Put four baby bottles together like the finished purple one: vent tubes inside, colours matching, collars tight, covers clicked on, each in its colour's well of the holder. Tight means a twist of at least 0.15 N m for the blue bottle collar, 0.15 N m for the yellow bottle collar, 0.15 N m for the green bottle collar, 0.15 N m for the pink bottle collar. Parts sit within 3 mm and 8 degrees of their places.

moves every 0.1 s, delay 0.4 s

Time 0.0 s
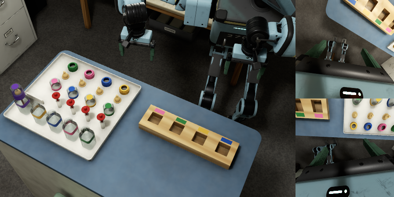C553 R488752490500600500402500518110e473710565 L586743462499600500402499519110e663703461

hold
R500498500 L500498500
R500492500e501491501 L500492500e497505496
R500485500e502481502 L500485501e496505494
R500479500499500500500e503474503 L500479500499500500500e496498496
R500475501e504471503 L500475500e495492499
R500470501e505468502 L500470501e495488501
R500474500e504471501 L500474501e496486502
R500478500e503474501 L500478500e498486502
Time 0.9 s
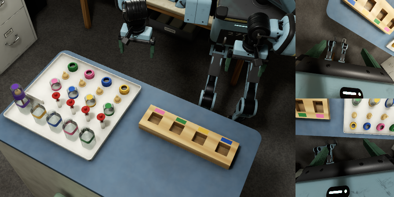C553 R488747490500600500402500518110e474706565 L586738462499600500402499519110e662704460

R500480500e503475502 L500480500e498486502
R500479500e503474502 L499479500499500501500e498486503
R500479500499500501500e503475502 L500479501e498486503
R500480500e503475502 L500480500e498485504
R500480501500500500500e503474502 L500481500e498485504
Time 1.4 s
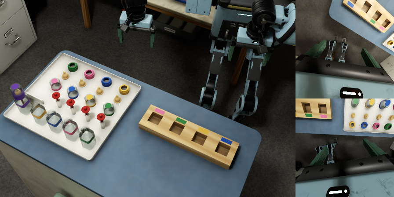C553 R488733491500600499402501518110e476690566 L587724462499600499402499519110e659697460

R500480500e503473501 L500481500e498485505
R500481499e504472500 L500482500e497486506
R500485499e504473500 L500485499501500499500e497490506
R500491500501500500500e503476499 L500491499e498494506
R500498499e501486497 L500499498501500500500e498503503
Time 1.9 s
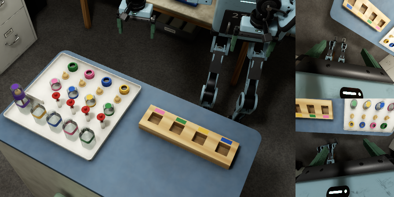C553 R488721491500600499402500519110e478675568 L586712463498600498402499519110e658689462

R500502499501500500500 L499503499e498507500
hold
hold
hold
hold
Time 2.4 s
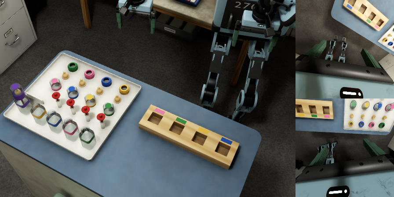C553 R489717490500600500402500519110e479662567 L587708462499600500402499519110e657685465

B502498501
B505493503
B509486505
R497501499 B513480506
B517475508
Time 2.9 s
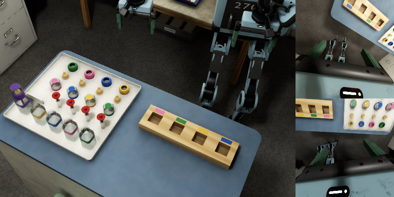C553 R489717490500600500402500519110e479663567 L586708462499600500402499519110e657686464

B520471509
B522468511
B523466511
B523466512
B523467511
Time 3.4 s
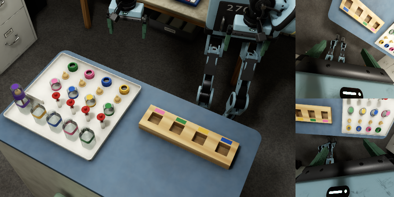C553 R479717483500600500401500516110e470663560 L578708457499600500401499517110e650686461

B522468511
B520470510
B518474509
B515479507
B511484505
